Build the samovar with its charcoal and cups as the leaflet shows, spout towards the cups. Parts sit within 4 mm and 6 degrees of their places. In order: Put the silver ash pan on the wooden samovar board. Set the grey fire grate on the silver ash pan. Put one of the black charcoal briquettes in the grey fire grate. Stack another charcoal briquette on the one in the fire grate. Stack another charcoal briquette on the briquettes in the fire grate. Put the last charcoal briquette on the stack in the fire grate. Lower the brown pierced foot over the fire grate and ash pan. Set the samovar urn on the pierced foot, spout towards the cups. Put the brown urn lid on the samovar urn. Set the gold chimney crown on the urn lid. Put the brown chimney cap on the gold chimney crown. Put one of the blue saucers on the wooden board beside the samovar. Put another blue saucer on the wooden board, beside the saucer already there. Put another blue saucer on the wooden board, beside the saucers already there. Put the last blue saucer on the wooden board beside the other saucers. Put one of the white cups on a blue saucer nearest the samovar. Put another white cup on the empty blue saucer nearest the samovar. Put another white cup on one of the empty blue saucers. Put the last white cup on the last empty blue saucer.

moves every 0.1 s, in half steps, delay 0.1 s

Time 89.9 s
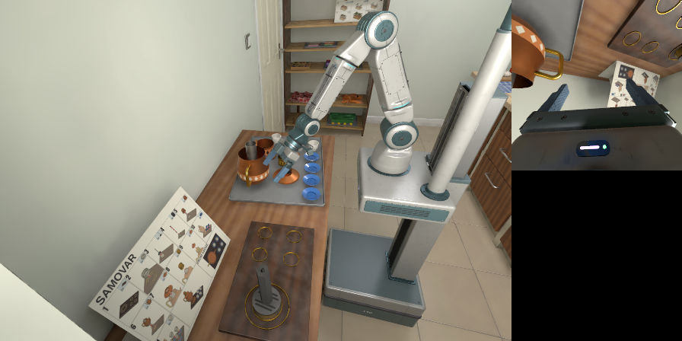C538 R499658448436574481527499404110e587543468

R507512619501518504500
R506512617499518504500
R505512620499518504500
R507512619499518504500
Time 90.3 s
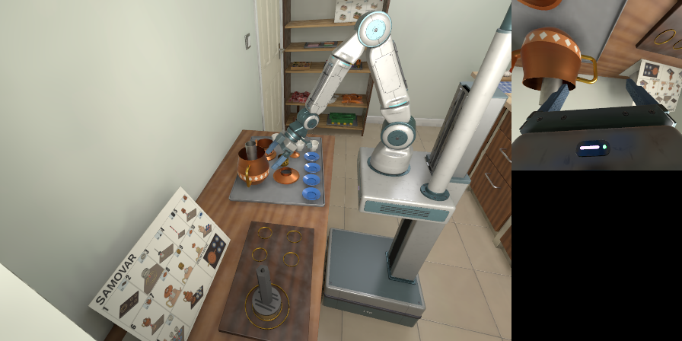C538 R500661472432572489515499401110e588544477

R507512619501518504500
R507512619501518504500
R507512619501518504500
R505512620501520504500
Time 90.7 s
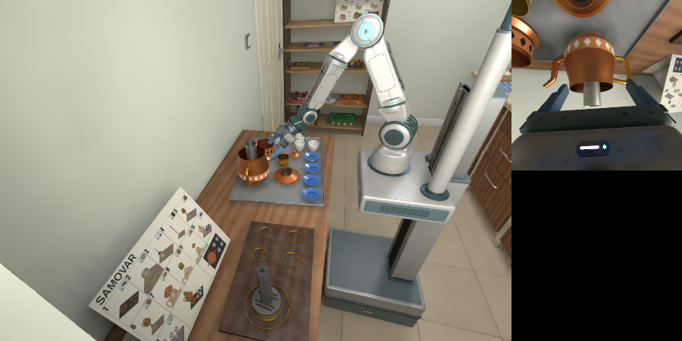C538 R501663497429570498502500400110e587546488

R507512619501520504500
R507512619501518504500
R509512619501518504500
R507512619501518504500
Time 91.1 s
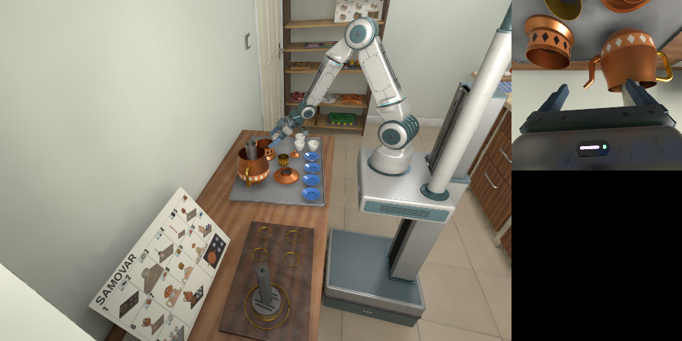C538 R502666522427568508489500401110e587550498

R506514617501518506500
R503520612501516506500
R491540582501512504500
R479558547
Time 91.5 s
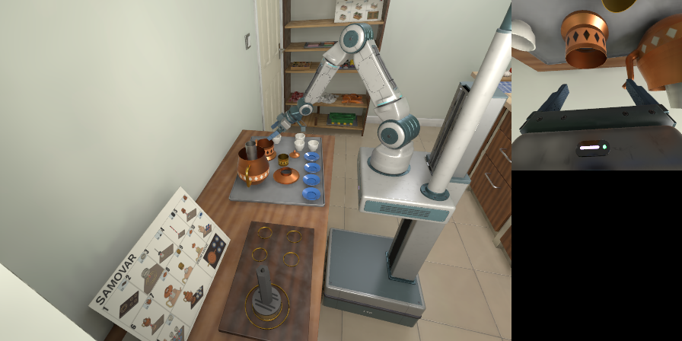C538 R503670545426565517477499403110e588556510

R475554518
R483538508500502500500
R492518502
hold
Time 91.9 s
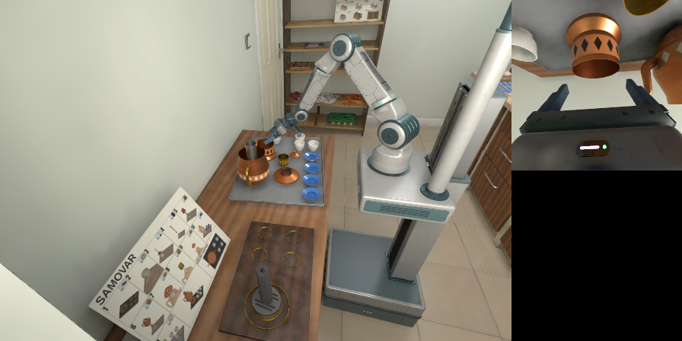C538 R499680550427565518475499403110e581564516

hold
hold
hold
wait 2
R492518502
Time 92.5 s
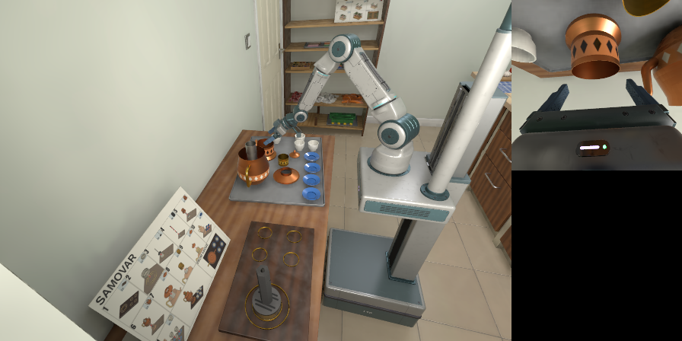C538 R499680549427565518475499403110e580565516

R485536505
R479548506
R478548505
R484540503e466532505
